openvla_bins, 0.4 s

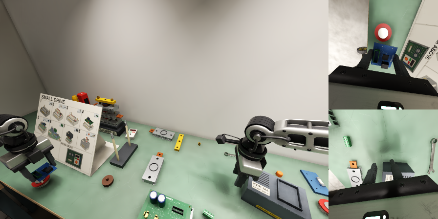R 255 235 443, 0 87 50, 35 -46 81, 37. L -452 227 474, 0 87 50, 39 -46 80, 57. Base. Camera 525, 0 -87 -50

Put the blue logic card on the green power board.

128 128 128 128 128 128 86 199 127 105 129 126 128 111 128 128 128
